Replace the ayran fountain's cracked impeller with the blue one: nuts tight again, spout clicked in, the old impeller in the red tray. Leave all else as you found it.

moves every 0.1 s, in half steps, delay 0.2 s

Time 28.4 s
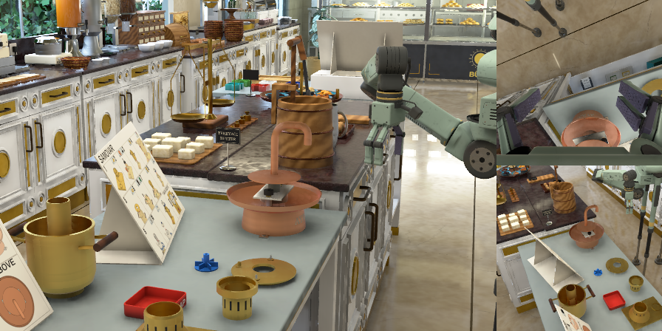C514 R586606695500600500439500421120e597571781

hold
R507498515
R520496540500498502500
R534494567502494504500
R545492588502492504500
R549490598502492504500
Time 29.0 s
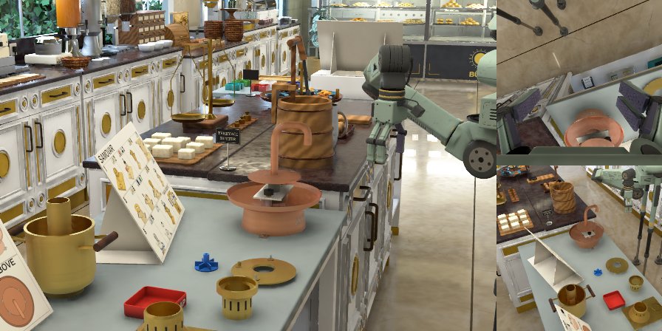C514 R590605703498600500440499420120e601573788

R552488604502492504500e572518584
R554488605504494504500e592508586
R554490603504494502500e616498579
R552490604504492502500e638498575
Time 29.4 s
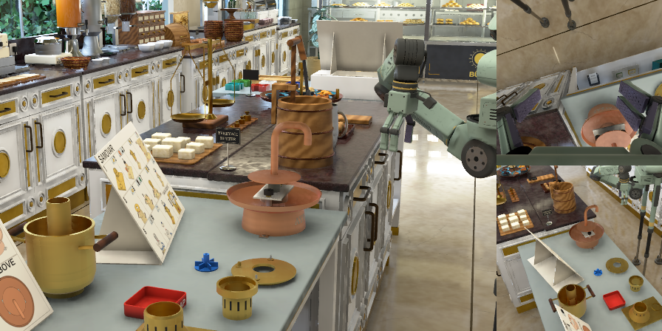C514 R602603726494600501445498417120e616577807

R554490605504492502500e655502566
R554488605504492502500e668504552
R552488604504492504500e676510536
R552490604504492504500e678516515
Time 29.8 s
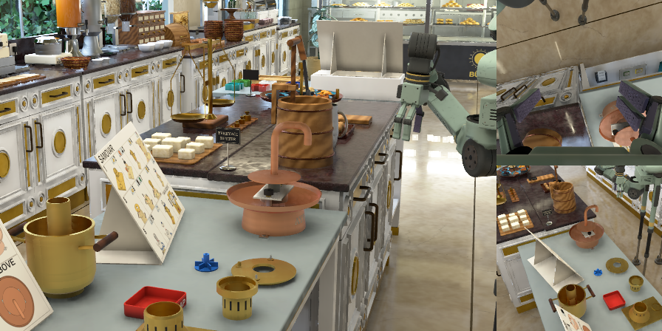C514 R613600749491600503450498413120e650579822

R554490603504492502500e674520496
R554488605504494502500e669522478
R554488603504494504500e655524463
R552488602506492503500e638520453
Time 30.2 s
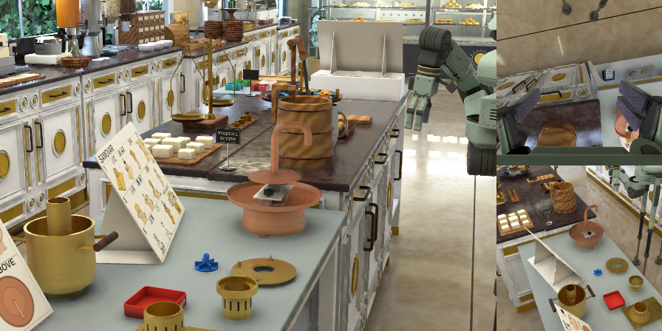C514 R625598772488599504455498411120e688584823

R549490598506492503500e616518449
R540492581e582516458
R532494563502496502500e559510464
R520494538e536504477
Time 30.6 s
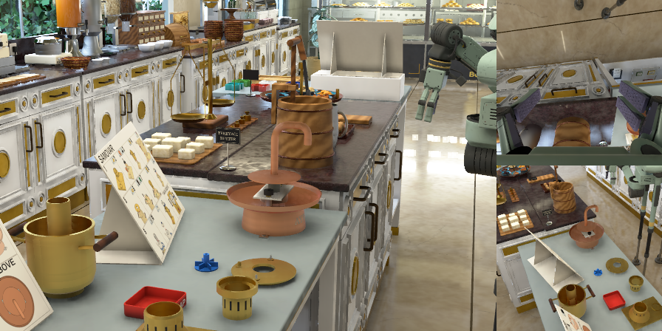C514 R636596792485599506460499408120e713589813

hold
R500500504
R498500500502500500500
hold
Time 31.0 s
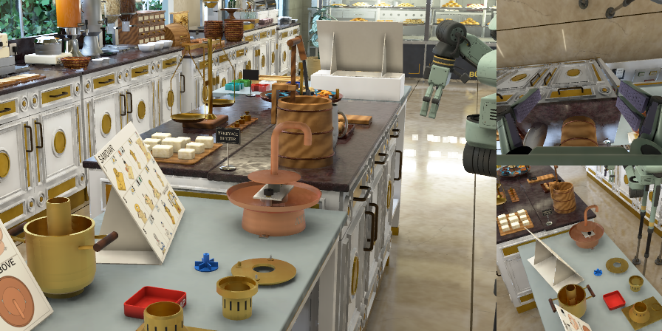C514 R638595797484599506461499408120e718590810

R500500500 B500501500
B500504501
B501509501
B502513502
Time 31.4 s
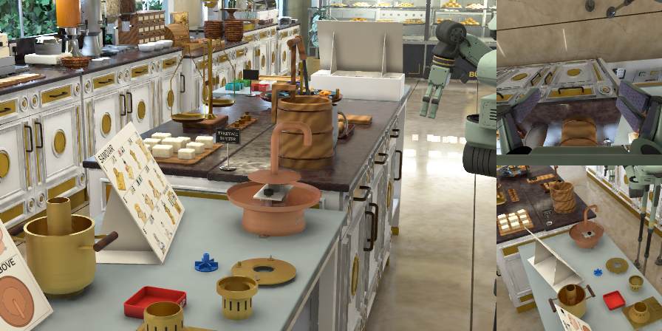C514 R638595796484598506461500408120e717590810

B502517502
B502521503
B503524503
B503527504
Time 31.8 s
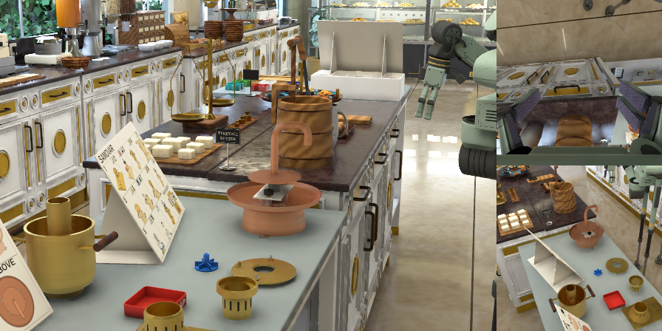C514 R632595791484598506462500408120e711590805

B503531504
B504534504
B504537505
B504538505
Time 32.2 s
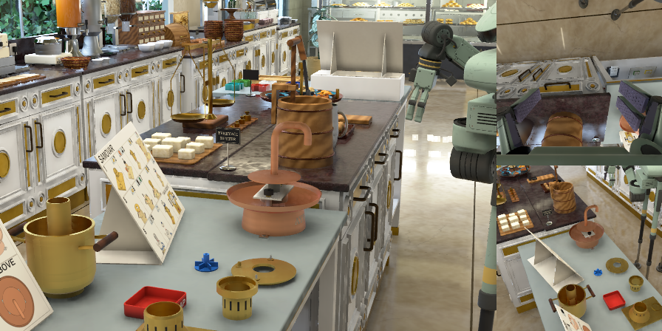C514 R620595778484598506463500407120e701590795

R500500500 B504539505
B505542505
B505543506
B504543506
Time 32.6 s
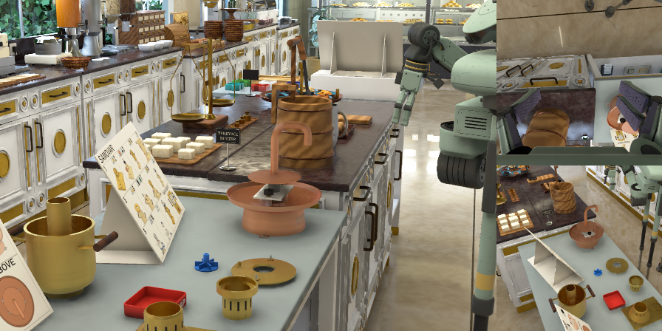C514 R608595766484598506464500407120e687590782

B504543506
B505542506
B505542506
B504541505
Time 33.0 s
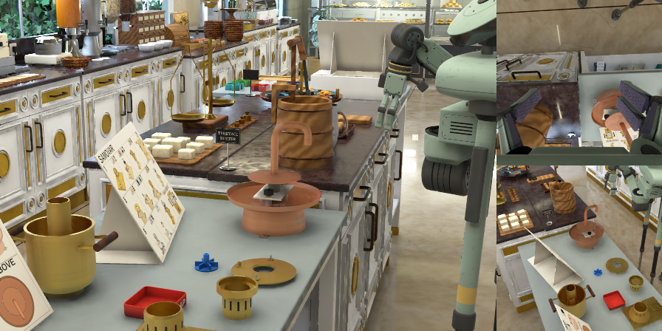C514 R594595750484598506466500406120e672590768

B504539505
B504539505
B504537505
B504533504
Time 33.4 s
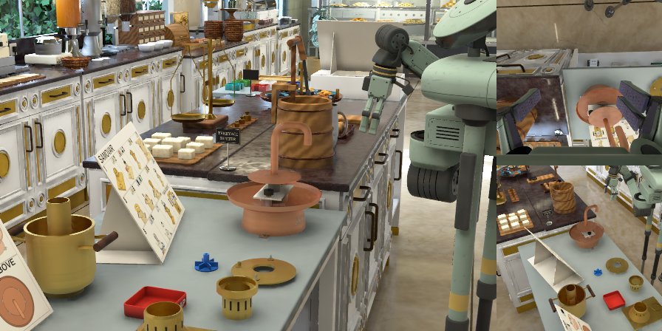C514 R581595735484598505468500405120e659590754

B503530504
B503526504
B503523503
B502519502
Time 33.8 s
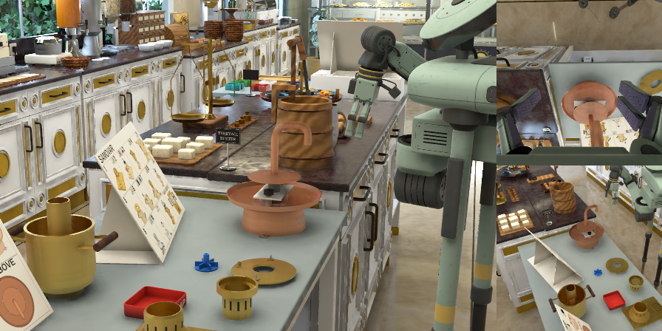C514 R571595723484598505469500405120e649590744

B501516502
B501512502
B501508501
hold
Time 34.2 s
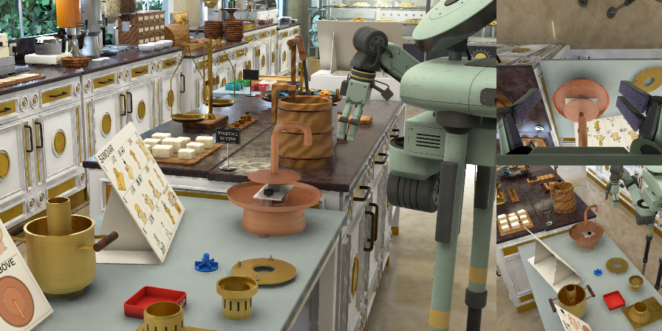C514 R566595717483598505470500405120e644590738

hold
R475508508498500496460e490480499
R443516513497500492460e465466507
R419522520497498488460e434464522
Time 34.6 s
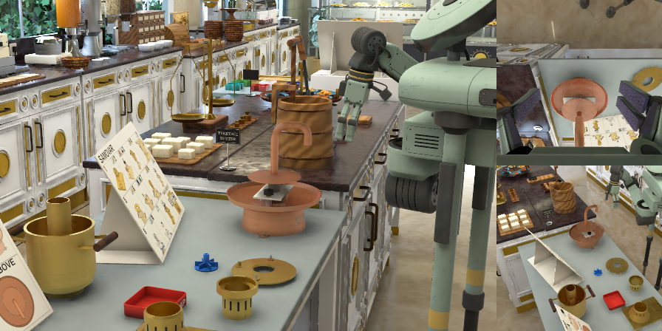C514 R563596718485599504470499405120e642588737

R406526527497498486460e414466528
R404524527497500490460e412472524
R412518524499500492460e419480520
R414516526499500494460e421482516
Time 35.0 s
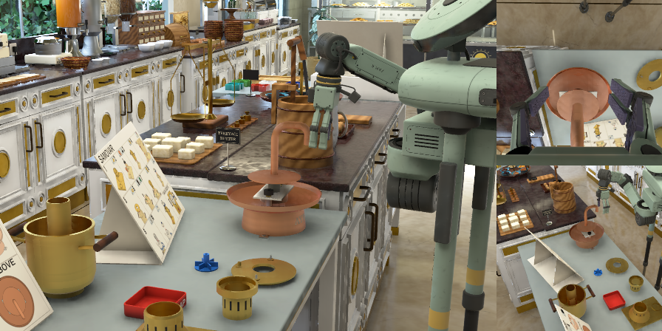C514 R544601722495600501470499405091e625581742

R418516526500500496500
R428512523500500498500
R436510520500500498500
R447508517
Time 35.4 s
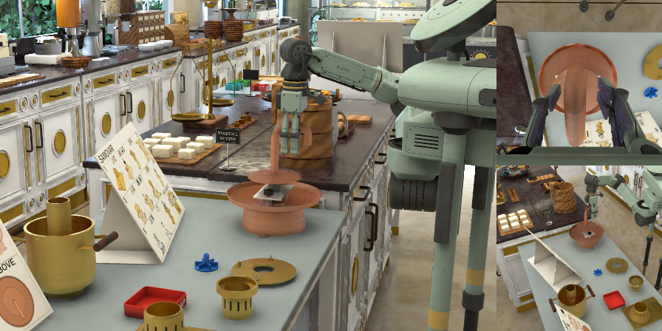C514 R525605728500600500470500404051e608578745

R459506512
R476502506
R492500503
hold
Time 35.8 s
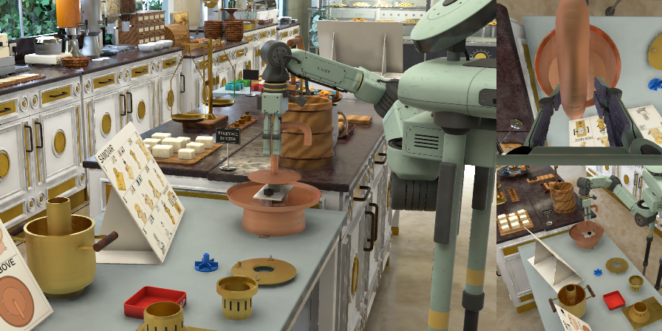C514 R518606730500600500470500405051e600578746

R500500500
hold
R500500500500500500460
R500500500500500500460
R500500500500500500460
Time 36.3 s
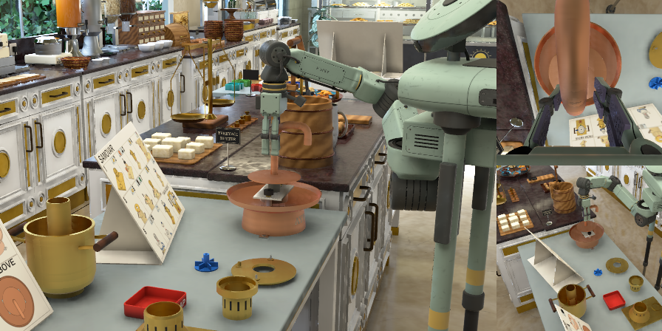C514 R517606731500600500470500404051e600578746

R500500500500500500460
R500500500500500500460
hold
hold
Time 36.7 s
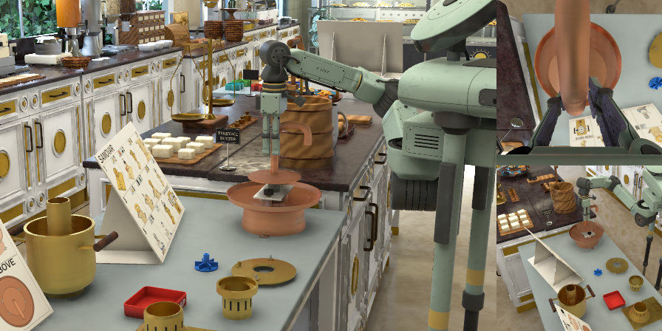C514 R517606731500600500470500405025e600578746

hold
hold
hold
hold
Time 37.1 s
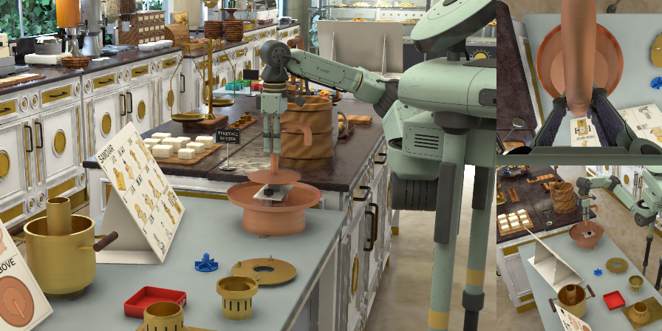C514 R518606731500600501470501405019e600578746

hold
R497484492
R497468492
R499460494
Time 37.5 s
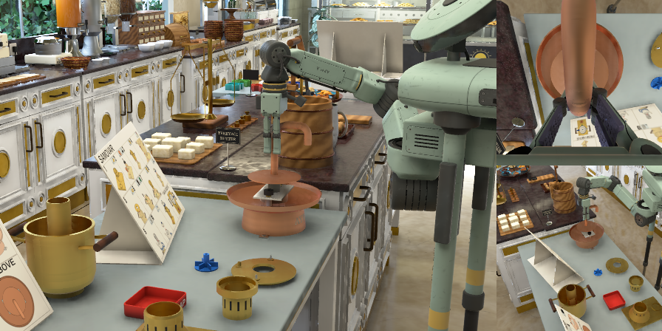C514 R517605731500600500470500405019e600577746

R500466498
R500480502
R500492500
hold
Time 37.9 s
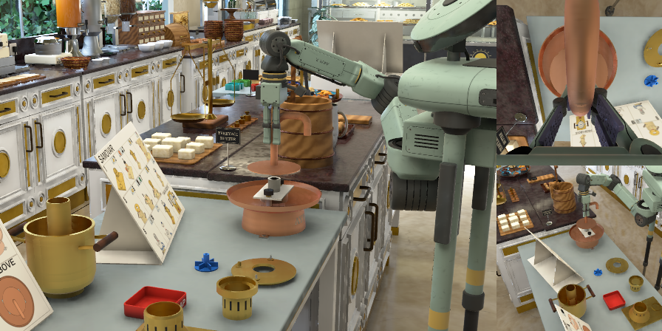C514 R517599731500600500470500404019e599575744

hold
R482494484500500504500e491488495
R462494461503500508500e477484492
R440500439505500512500e459484490
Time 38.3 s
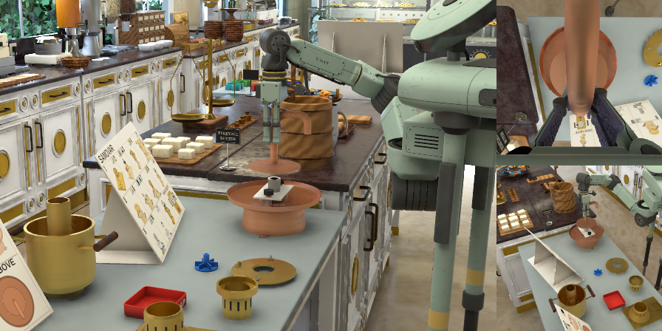C514 R516598729498600500470499405019e598573744

R422508423505500516500e447486489
R416510416506500518500e435496492
R414510416506500520500e423512495
R411514414504500522500e421512491
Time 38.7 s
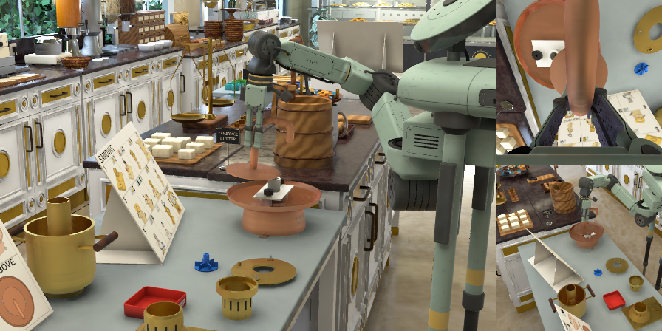C514 R500599714488599505470501405019e586571741

R416524418504500520500e417524490
R429550428503500516500e425536495
R445578445503500512500e448538501
R469598469501500508500
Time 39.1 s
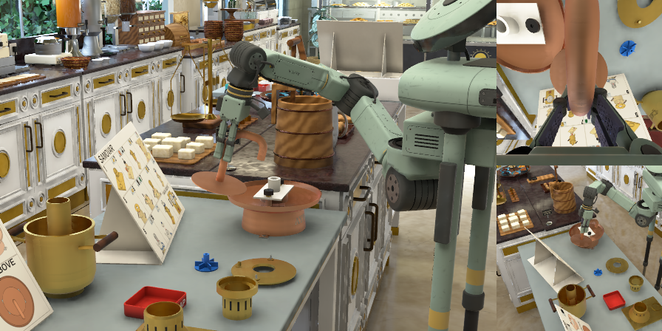C514 R482606696475596508470501405019e568576739

R489608487
R498592500
R500570502
R502550500500500500500
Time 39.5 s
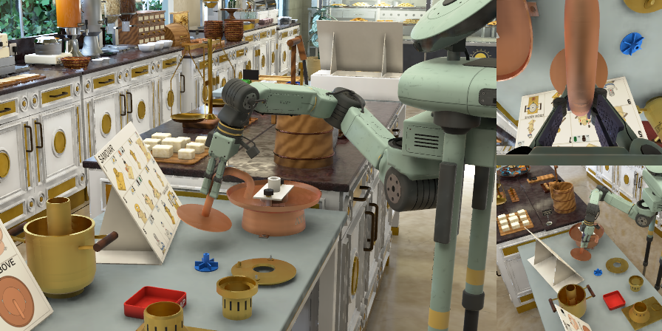C514 R478628692472595509470500405019e565585742

R502534500
R502516502
hold
hold
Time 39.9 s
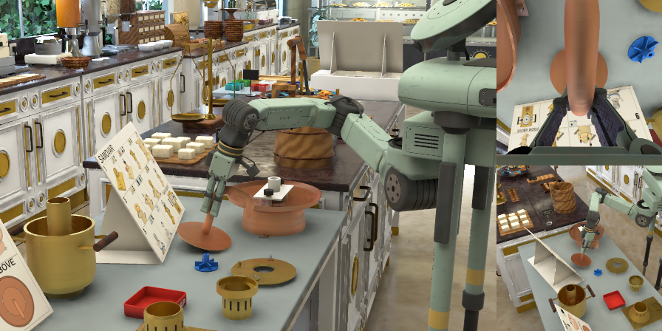C514 R478636692471595509470500405019e565588743

R500500500500500500515
hold
hold
hold
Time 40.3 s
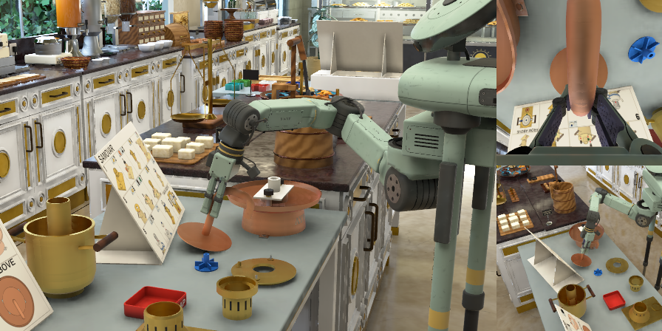C514 R478636692471595509470500405026e565588744

hold
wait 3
R508476497500500500516
R516446495
R525420492
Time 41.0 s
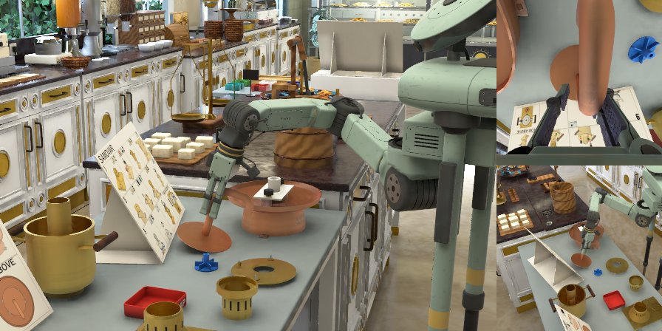C514 R478636692471595509470500405034e565587743

R529406493498508500495
R532422501488540501500
R531450511476574500500e520482498
R526476518472592501500e513504505
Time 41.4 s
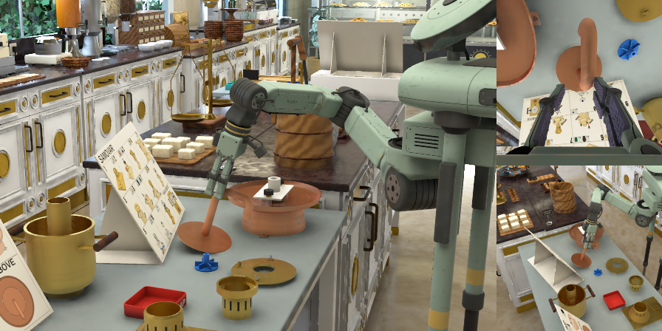C514 R484618690471595509464498407048e570579742

R522492520472598501500e518498504
R522500518472600501500
R520500518474600502500e522494504
R520502520476602502500e517504506
